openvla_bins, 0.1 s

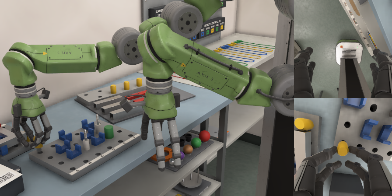R -337 129 1120, 2 93 37, 92 13 -38, 20, tips 18 -18 147, 18 18 147, -18 11 144, -18 -11 145. L 30 120 904, 2 93 38, -26 -36 90, 126, tips 18 74 147, 18 -74 147, -18 -74 147, -18 74 147. Base. Camera 606, -2 -93 -38

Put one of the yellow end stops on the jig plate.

128 128 128 128 128 128 11 128 128 128 128 127 128 128 127 128 128 129 128 128 128 128 128 128 128 255 128 128 128 128 128 128 128 128 128 128 128 128 128 128 128
